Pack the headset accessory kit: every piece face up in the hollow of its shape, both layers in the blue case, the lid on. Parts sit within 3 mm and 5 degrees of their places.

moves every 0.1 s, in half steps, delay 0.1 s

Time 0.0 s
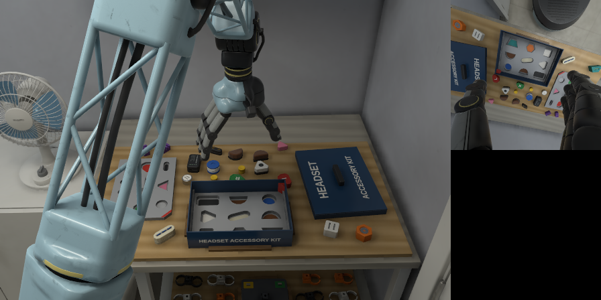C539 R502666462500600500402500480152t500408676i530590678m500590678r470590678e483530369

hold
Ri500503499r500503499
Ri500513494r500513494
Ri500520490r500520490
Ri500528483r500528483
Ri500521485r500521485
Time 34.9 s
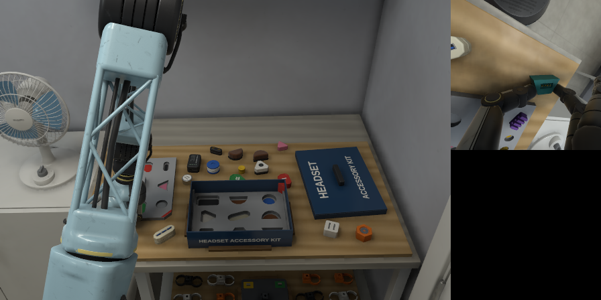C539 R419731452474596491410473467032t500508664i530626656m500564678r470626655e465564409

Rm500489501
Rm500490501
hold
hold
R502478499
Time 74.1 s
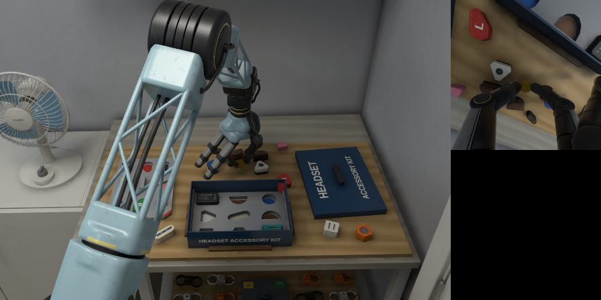C539 R503720509500600500411500455016t500479677i530626655m500518679r470627655e479580420

R383486471498508501500
R373502468498508501500
R371502469499508498500
R372500467500508500500
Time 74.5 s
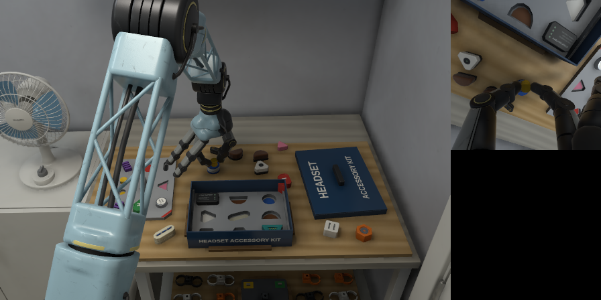C539 R481715504500600501409500460016t500479677i530626655m500518679r470627655e467571416

R371500469498508501500
R373500468498508501500
R371502469498506501500
R372502467500506500500
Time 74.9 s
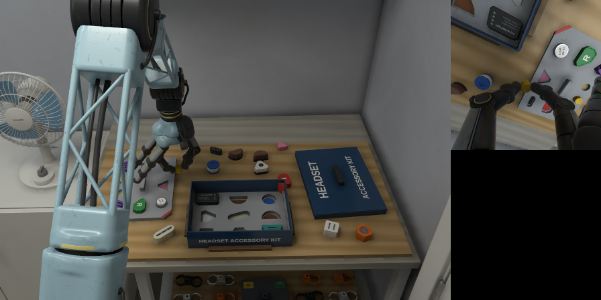C539 R454716497501600500406501465016t500479677i530626655m500518679r470627655e453566414

R374500470501508502500e428486491
R378500471499508503500
R388502474498506501500
R415502478500504500500
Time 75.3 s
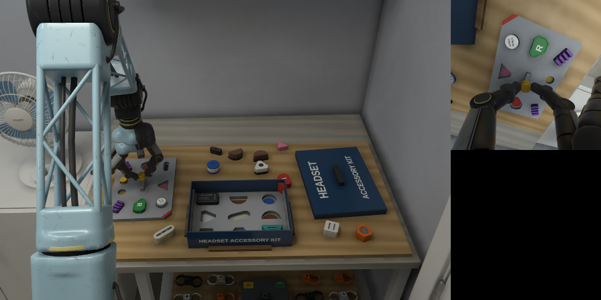C539 R428716491500600501404501470016t500479677i530626655m500519679r470627655e438562412

R443500485500504500500
R473498491
R490500497
hold
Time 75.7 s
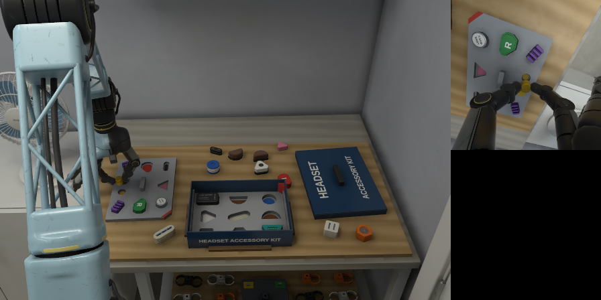C539 R415716488501600501404501473016t500479677i530626655m500519679r470627655e431562410

hold
R503514501
R503530501499500503500
R503538501
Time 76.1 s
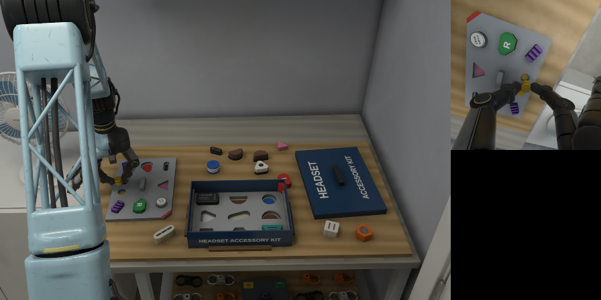C539 R414717488501600500404501473016t500479677i530626655m500519679r470627655e431562411

R503534501
R500526500
R500520500
hold
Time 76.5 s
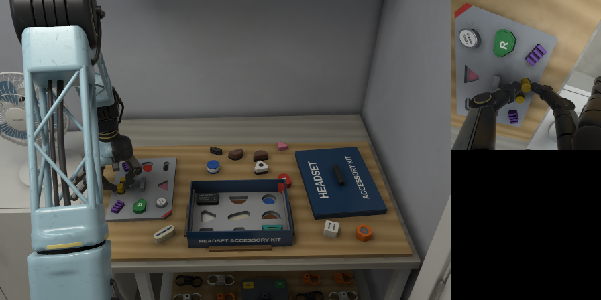C539 R415724488500600500404500473016t500479677i530626655m500519679r470627655e431566415

hold
R500500500
hold
hold
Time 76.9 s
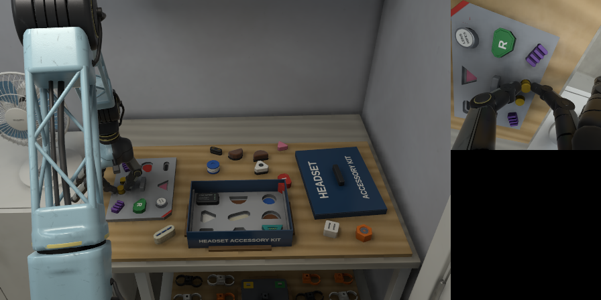C539 R415725488500600500404500473016t500479677i530626655m500519679r470627655e431567416

Rt500500499m500495498
Rm500497499r500501499
Rt500501500m500499500r500501500
Rt500501500m500501500
Rt500501500
Rt500499500m500501500
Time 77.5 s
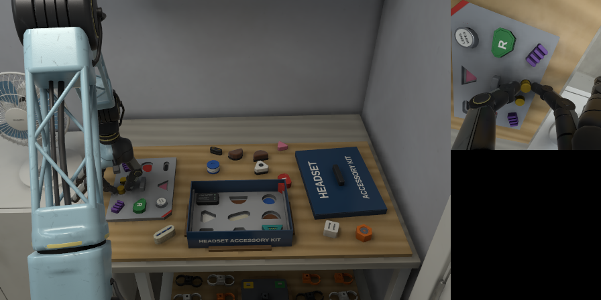C539 R415725488500600500404500473019t500478677i530626655m500520680r470627655e431567416

Rm500501500
Rt500495500m500505500
Rt500493499i500499501m500507499r500499501
Rt500493499m500505499r500498502
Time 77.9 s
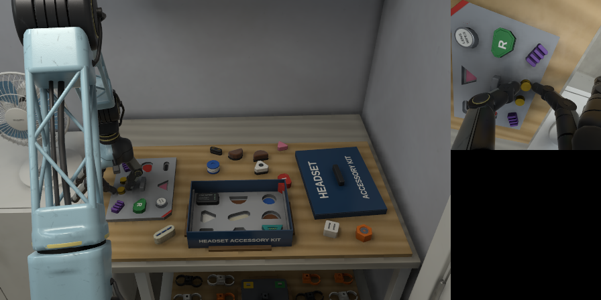C539 R415725488500600500404500473024t500475677i530626655m500523679r470627655e431567416

Rt500497499m500501499
Rt500501500i500499501
hold
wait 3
R506476500500502500500t500497500m500503500
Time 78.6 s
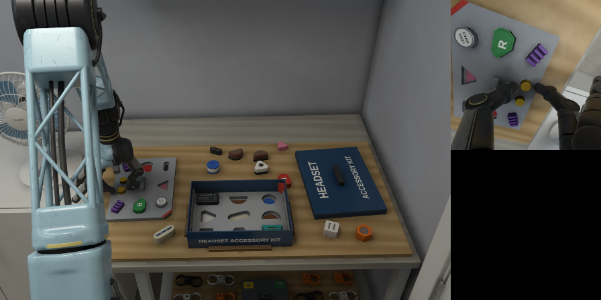C539 R415725488500600500404500473030t500473676i530625657m500526678r470625656e431567416

R518456504498510501500t500493500m500506500
R556456513496532506500t500491500m500508500
R595474525491552510500
R625490532488568513500
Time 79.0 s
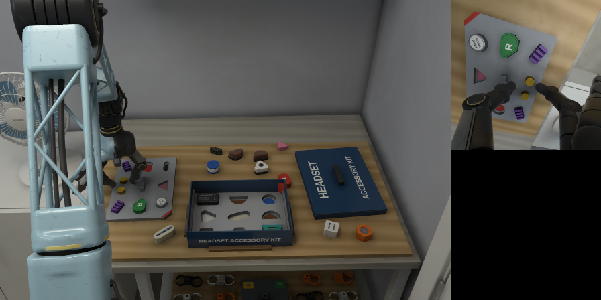C539 R419719489498600499402498483040t500468676i530625657m500531678r470625656e434564413

R632494532489574517500e573518518
R631498530492576518500e576518514
R633498529496576517500e581520510
R635500531498576518500e585520505
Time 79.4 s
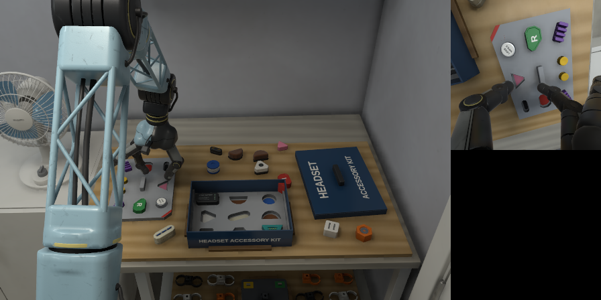C539 R445717495486599496407488534047t500464676i530625657m500534678r470625657e449567416

R633498529501576519500e583518499
R627500525503572518500e578516497
R615500523504566516500
R590498518504550511500
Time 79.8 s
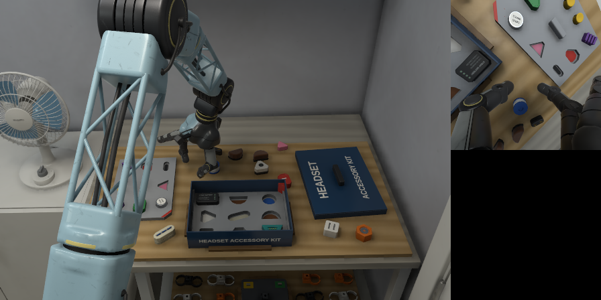C539 R472717501473596506440478577047t500463676i530625657m500534678r470625657e466571416

R561498514505534507500
R528500507503518503500
R509500501
hold
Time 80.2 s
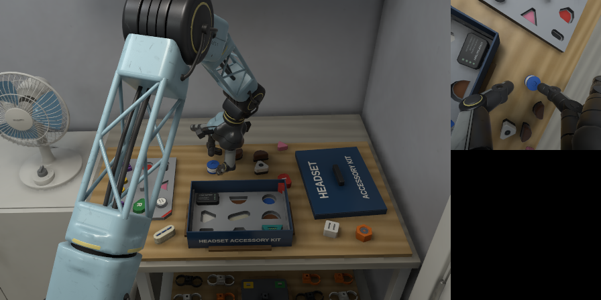C539 R486717504471594516465474590047t500463676i530625657m500534678r470625657e474572415

hold
Rt500511500i500501499m500509500r500502498
Rt500515498m500512501
Rt500517496m500512501r500502498
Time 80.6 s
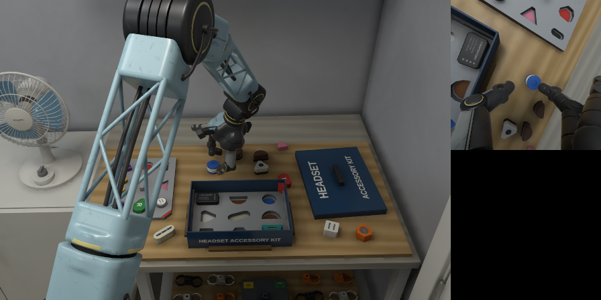C539 R486717504471594516465473590047t500468676i530625657m500538678r470626656e474572415

Rt500517496i500501499m500512501r500502498
Rt500516496m500512500
Rt500514496m500513500
Rt500514496m500513500
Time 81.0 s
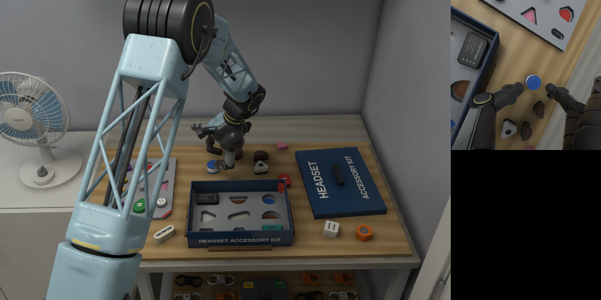C539 R486717504471594516465473590043t500487672i530626656m500553680r470626655e474572415

Rt500513496m500513499
Rt500511496m500511498
hold
hold
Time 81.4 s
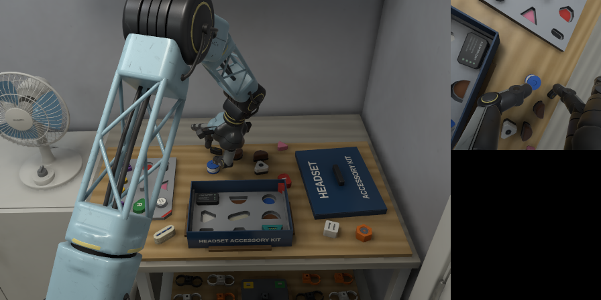C539 R486717504471594516465473590043t500501667i530626655m500568678r470626655e474572415

R500518500
R500538500
R501554502
R501556502
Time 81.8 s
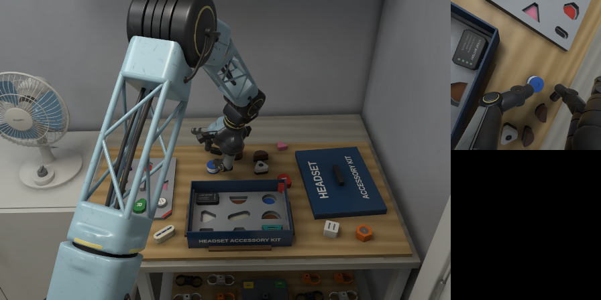C539 R486722504471594516465474590043t500503666i530626655m500570678r470626655e475574417

R498546501
R498532501
R499516498
hold
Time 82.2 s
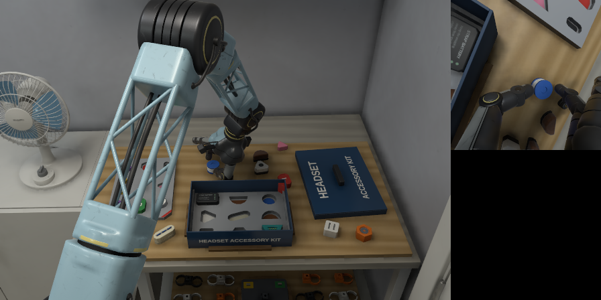C539 R486731505471594516465474590043t500503666i530626655m500570678r470626655e477580420

R500500500
hold
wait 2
Rt500506495m500492500
hold
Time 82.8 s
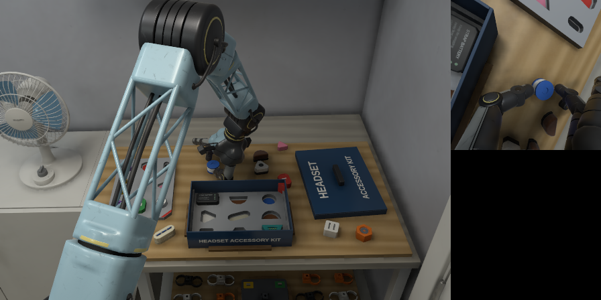C539 R486731504471594516465473590043t500504666i530626655m500570678r470626655e478580421

hold
Rt500504498m500495501
Rt500505499m500493501
Rt500505500m500490501
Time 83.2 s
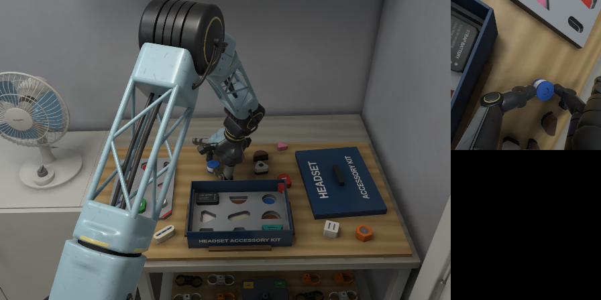C539 R486731504471594516465473590034t500508663i530626655m500566678r470626655e478580421

Rm500488501
Rt500504501
Rt500503500m500487501
hold
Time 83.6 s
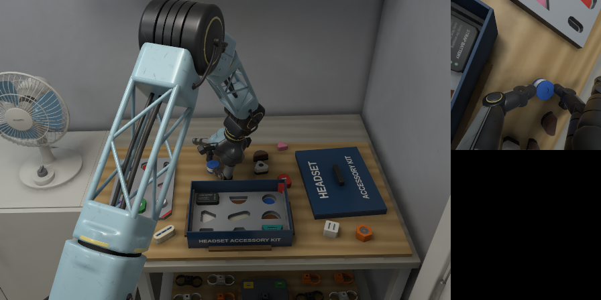C539 R486731504471594517465473590033t500509666i530626655m500565678r470626655e478580420

hold
hold
R500480500
R503460497500506500500
R511444485500530500500
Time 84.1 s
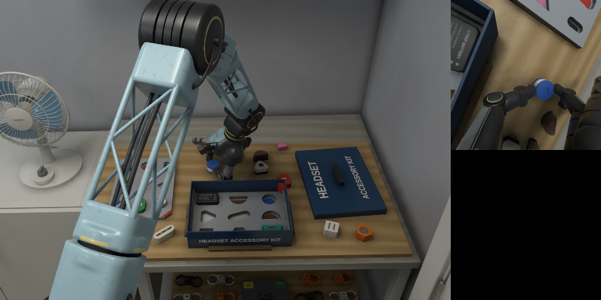C539 R486730504471594516465473590033t500508667i530626655m500565678r470626655e478579420

R522444473498556501500
R532454465498574501500e458442456
R535470461500584500500e454448462
R537480461500588500500e449456468
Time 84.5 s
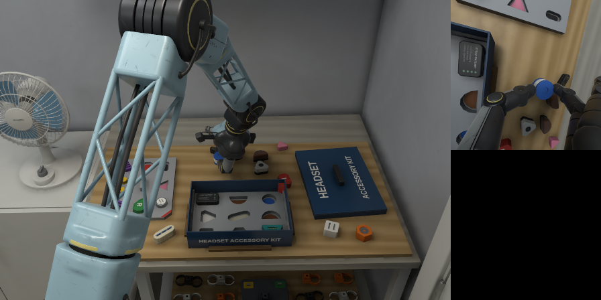C539 R490719500478594525497474596033t500508667i530626655m500565678r470626655e472568412

R537480461500588500500
R534480464498584501500
R530482467497580499500
R529486470497574499500
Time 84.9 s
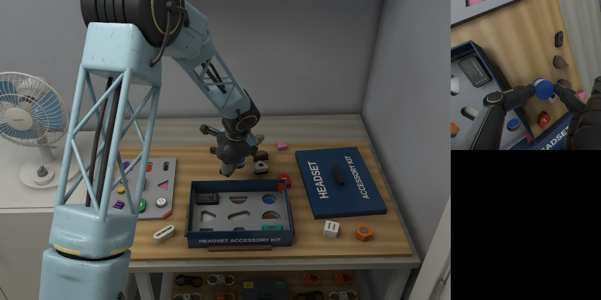C539 R498714492496594534555474579033t500508667i530626655m500565678r470626655e461560406

R526488473499566498500
R526490473499562498500
R525494476499562498500
R525498476497564499500
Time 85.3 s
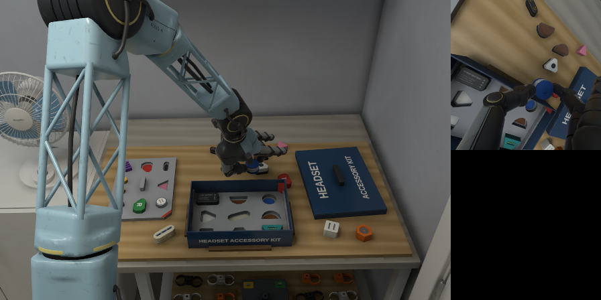C539 R505711486512594532587474543033t500508667i530626655m500565678r470626655e447559407

R525500476497564499500e392540542
R529502474497566497500e386554549
R527502475497566497500
R523506481497554499500
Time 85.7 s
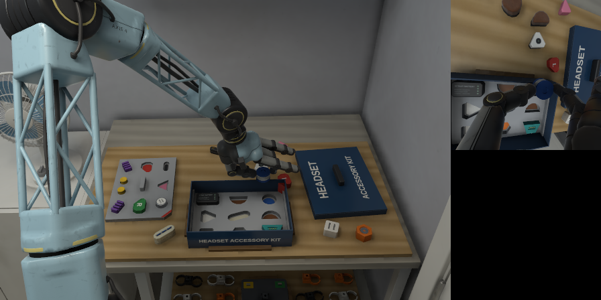C539 R510711480524594522597475499033t500508667i530626655m500565678r470626655e427565414

R517508487499536498500
R511508494499518498500
hold
R500500500497500499500
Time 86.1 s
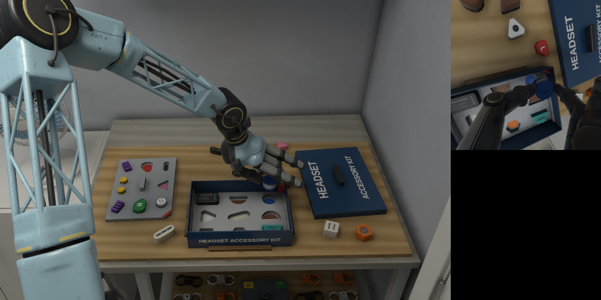C539 R514712477530594514593475472033t500508667i530626655m500565678r470626655e417573420

hold
hold
R500522500499500498500
R500544500
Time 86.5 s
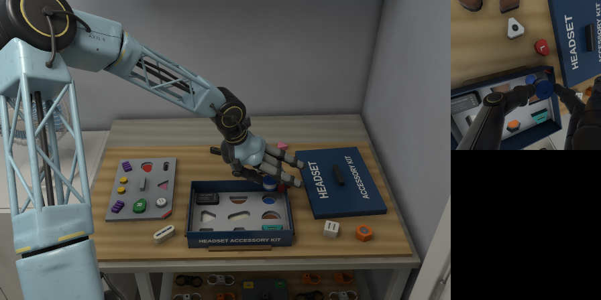C539 R514712477530594513592474472033t500508667i530626655m500565678r470626655e416574420

R499558503500500496500
R499554503
R498544501
R500530500
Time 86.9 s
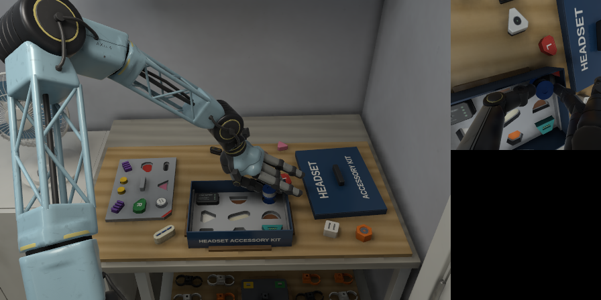C539 R514722477533594513592472472033t500508667i530626655m500565678r470626655e418579425

R500514500500500500500
hold
hold
hold
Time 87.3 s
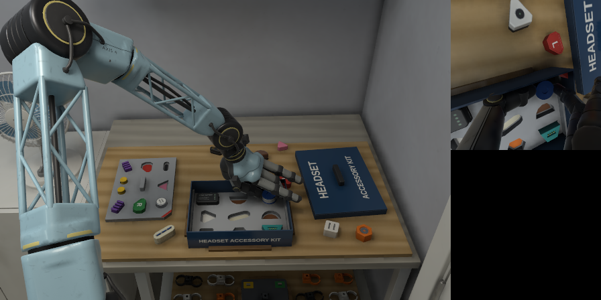C539 R514726477533594513592472472033t500508667i530626655m500565678r470626655e419581426

Rt500491501m500506500
Rt500492500m500508500
Rm500509499
R500500500t500490502m500505499
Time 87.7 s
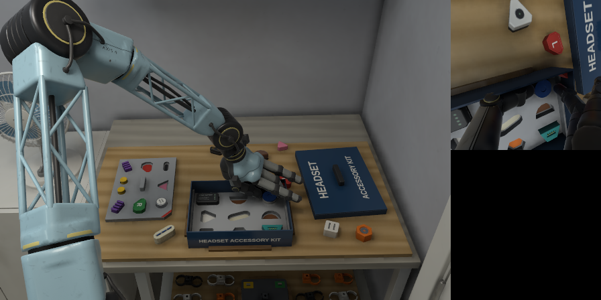C539 R514726477533594513592472472042t500503666i530626655m500568679r470626655e419581426

Rt500490504
Rt500490506
Rt500496504
Rm500506499
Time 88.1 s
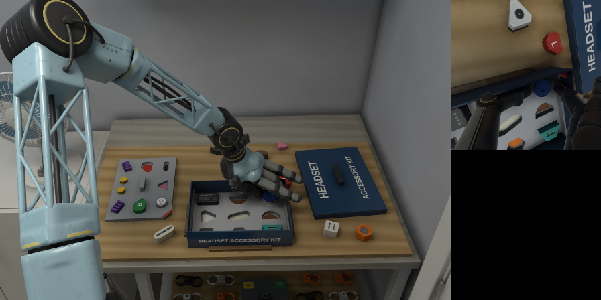C539 R514726477533594514592472472045t500500667i530626655m500568679r470626655e420580426

hold
Rm500503499
hold
hold
R501480502m500496501
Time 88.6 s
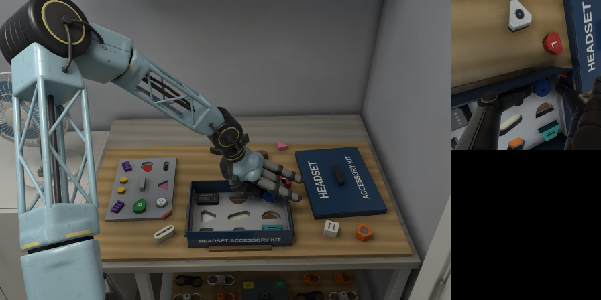C539 R514726477533593513592472472048t500500667i530626655m500572677r470626655e419581426

R501452502m500493502
R503422503501498502500m500495502e474472471
R509412507498494505500t500498501m500499500
R536438529492480512500m500503499e527496503
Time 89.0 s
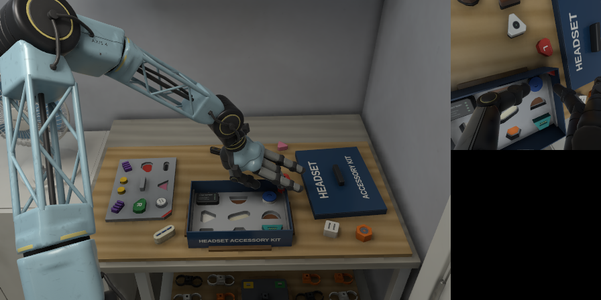C539 R514715478532594514592473473046t500497670i530626655m500567679r470626655e416577423

R564472551484466521500t500499501e569532541
R578504560481458524500m500503500e589564567
R573524558481460524500m500502500e598574568
R565536553482464522500e605574559
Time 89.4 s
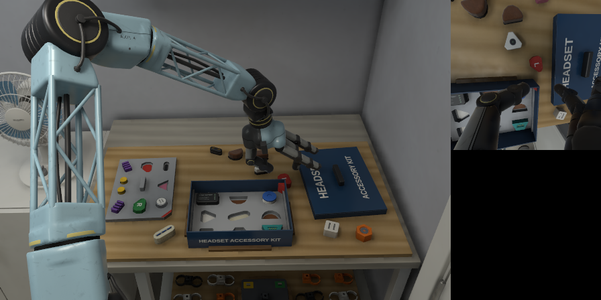C539 R526710487516598509599484498051t500496671i530626655m500570678r470626655e426581428

R557538543485470518500e598564545
R545530535490476514500e578552531
R524516519e544530516
R507508508499496503500e517510504
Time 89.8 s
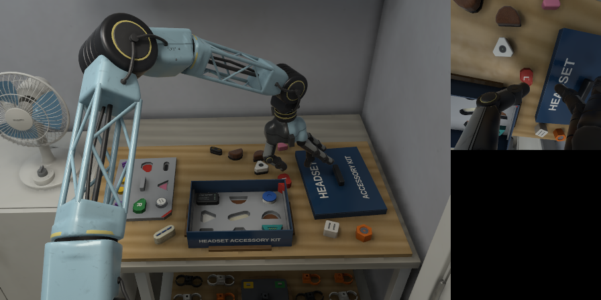C539 R536716496504600501598496519052t500496671i530626655m500570678r470626655e445595438

Re502500499
hold
Rt500488505m500494500
Rt500486503m500487501
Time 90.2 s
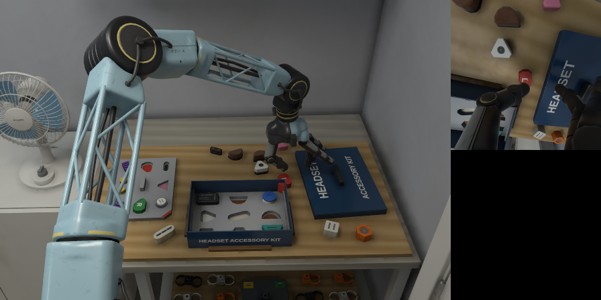C539 R537717496503600500598497519052t500495671i530626655m500570678r470626655e447597439

Rt500487503m500487501
Rt500488502m500487501
Rt500487501m500487500
Rt500487501m500488500
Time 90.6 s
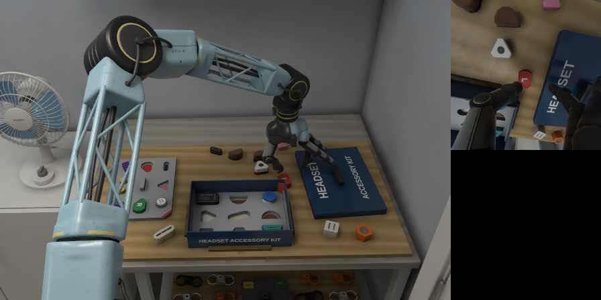C539 R537717496503600501598497519052t500480675i530626655m500555679r470626655e447597439

Rt500487500m500488499
Rt500492501m500488499
Rm500489499
Rt500498500m500491499
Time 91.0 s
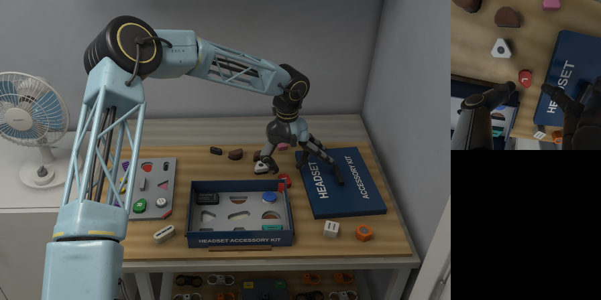C539 R537717496503600501598497519050t500467676i530626655m500540678r470626655e447597439

Rm500494500
Rm500497500
hold
R500502500
R500520500
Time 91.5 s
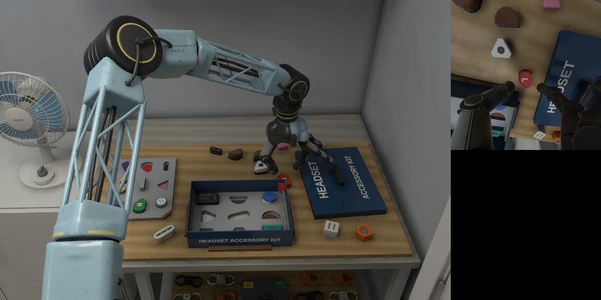C539 R537717496503600501598497519044t500466676i530626655m500533678r470626655e447597439

R500544500
R500552500
R500544500
R502522499
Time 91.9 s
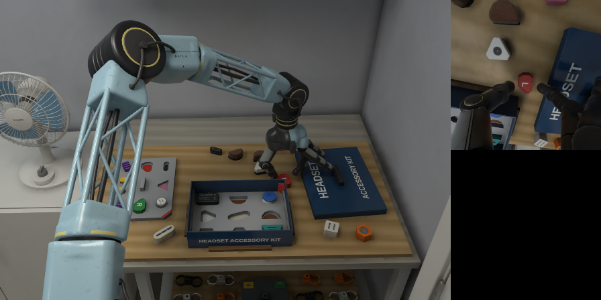C539 R536724496503600500598497519044t500466676i530626655m500533678r470626655e448600441

hold
R500502500
hold
Rt500508500m500493500
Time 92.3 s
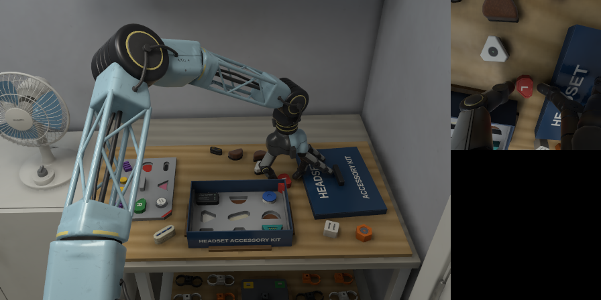C539 R537727496503600501598497519044t500466676i530626655m500533678r470626655e449602441

hold
Rm500493500
Rm500493500
Rt500503500m500493500
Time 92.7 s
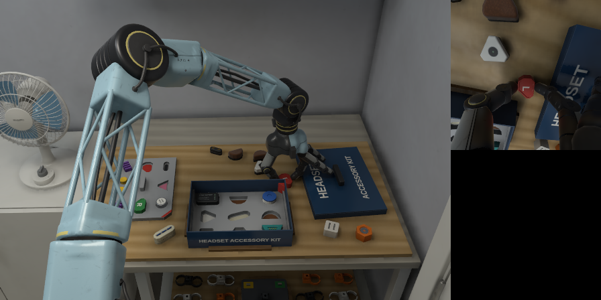C539 R537727496503600501598497519032t500472676i530626655m500527678r470626655e449602441

Rt500504500m500493500
Rt500505500m500492500
Rt500507499m500491498
Rt500508498m500488496
Rt500508497m500488496
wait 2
